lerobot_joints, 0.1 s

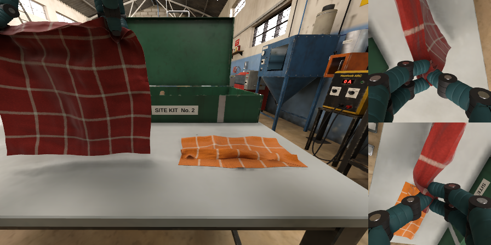R joints 136 28 -69 94 100 -98 73, 416 102 243, 18 1 -98, 89 42 16, 0, tips 0 -6 144, 12 6 146, -12 6 146. L joints 120 98 -61 126 -70 97 -144, 413 284 252, 17 1 -99, -91 38 -15, 0, tips 0 6 143, 12 -7 145, -12 -6 145. Torso joints 369. Base. Head 0 20. Camera 186 0 172, 94 0 -34, 0 -100 0
{"right_j1.pos": 136.0, "right_j2.pos": 28.2, "right_j3.pos": -68.7, "right_j4.pos": 94.2, "right_j5.pos": 99.7, "right_j6.pos": -97.9, "right_j7.pos": 72.6, "right_grip.pos": 0, "right_thumb_x.pos": 0.0, "right_thumb_y.pos": -6.4, "right_thumb_z.pos": 143.8, "right_index_x.pos": 11.5, "right_index_y.pos": 5.9, "right_index_z.pos": 145.6, "right_middle_x.pos": -11.5, "right_middle_y.pos": 6.3, "right_middle_z.pos": 146.0, "left_j1.pos": 119.8, "left_j2.pos": 98.4, "left_j3.pos": -61.4, "left_j4.pos": 126.0, "left_j5.pos": -69.9, "left_j6.pos": 97.1, "left_j7.pos": -143.9, "left_grip.pos": 0, "left_thumb_x.pos": 0.0, "left_thumb_y.pos": 5.5, "left_thumb_z.pos": 143.4, "left_index_x.pos": 11.5, "left_index_y.pos": -7.1, "left_index_z.pos": 145.3, "left_middle_x.pos": -11.5, "left_middle_y.pos": -6.2, "left_middle_z.pos": 145.2, "t1.pos": 369.1, "forward.pos": 0.0, "left.pos": 0.0, "turn_left.pos": 0.0, "pan.pos": 0.0, "tilt.pos": 20.0}

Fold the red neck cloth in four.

{"right_j1.pos": 134.1, "right_j2.pos": 28.0, "right_j3.pos": -70.0, "right_j4.pos": 92.5, "right_j5.pos": 97.5, "right_j6.pos": -96.7, "right_j7.pos": 70.7, "right_grip.pos": 0, "right_thumb_x.pos": 0.0, "right_thumb_y.pos": -0.1, "right_thumb_z.pos": 141.3, "right_index_x.pos": 11.5, "right_index_y.pos": 0.3, "right_index_z.pos": 143.3, "right_middle_x.pos": -11.5, "right_middle_y.pos": 0.0, "right_middle_z.pos": 143.6, "left_j1.pos": 117.1, "left_j2.pos": 97.4, "left_j3.pos": -62.7, "left_j4.pos": 125.1, "left_j5.pos": -73.0, "left_j6.pos": 94.4, "left_j7.pos": -143.0, "left_grip.pos": 0, "left_thumb_x.pos": 0.0, "left_thumb_y.pos": -2.1, "left_thumb_z.pos": 140.0, "left_index_x.pos": 11.5, "left_index_y.pos": -0.2, "left_index_z.pos": 142.3, "left_middle_x.pos": -11.5, "left_middle_y.pos": 0.5, "left_middle_z.pos": 142.1, "t1.pos": 369.1, "forward.pos": 0.0, "left.pos": 0.0, "turn_left.pos": 0.0, "pan.pos": 0.1, "tilt.pos": 20.0}
